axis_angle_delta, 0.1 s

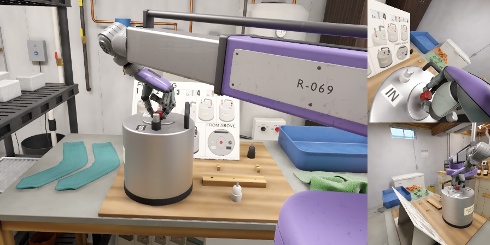R 551 451 251, 0 0 -100, 21 -98 0, 13, tips 15 32 122, 24 60 122, 6 61 123, -8 29 64, -17 31 57. Base. Camera -218 324 490, 94 7 -32, 8 -100 3

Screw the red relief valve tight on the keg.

position: 0.0 0.0 0.1; rotation: -0.09 0.13 0.99 0.6; gripper: 0.0; thumb: 0.0 0.5 -0.1; index: 0.0 -0.2 -0.1; middle: 0.0 -0.2 -0.1; little: 0.1 0.0 0.2
base: 0.0 0.0 0.0
